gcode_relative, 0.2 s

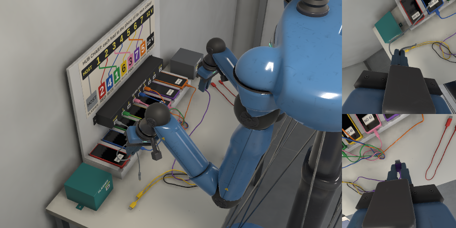R 426 -329 963, 20 -7 -98, -26 -97 2, 15. L 468 203 1055, 47 -1 -88, -63 -71 -32, 3. Base. Camera -89 1055 2106, 33 -68 -66, -90 -44 1

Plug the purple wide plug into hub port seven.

T1 G91 G1 X0.0 Y0.0 Z0.0 A0.0 B0.0 C0.0 S0.3
T2 G91 G1 X0.0 Y0.0 Z0.0 A0.0 B0.0 C0.0 S5.0
